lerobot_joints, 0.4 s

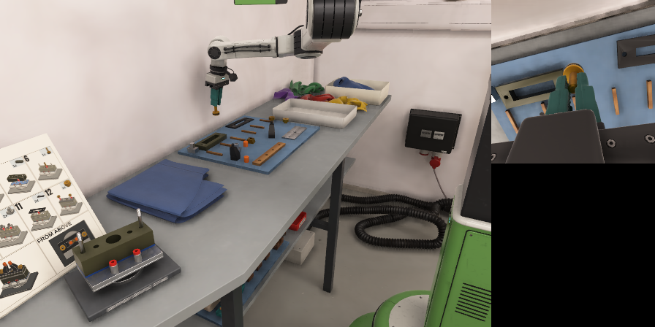R joints 66 73 -92 88 69 -78 26, 888 -282 1001, 17 -1 -98, -6 -100 0, 11. Torso joints 551. Base. Camera 36 898 1397, 47 -77 -42, -86 -51 -3
{"j1.pos": 66.4, "j2.pos": 73.2, "j3.pos": -92.2, "j4.pos": 87.6, "j5.pos": 69.0, "j6.pos": -78.1, "j7.pos": 25.9, "grip.pos": 12, "t1.pos": 551.1, "forward.pos": 0.0, "left.pos": 0.0, "turn_left.pos": 0.0}

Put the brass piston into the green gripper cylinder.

{"j1.pos": 68.1, "j2.pos": 73.9, "j3.pos": -93.2, "j4.pos": 100.3, "j5.pos": 68.8, "j6.pos": -81.7, "j7.pos": 31.0, "grip.pos": 0, "t1.pos": 550.8, "forward.pos": 0.1, "left.pos": -0.1, "turn_left.pos": 0.0}
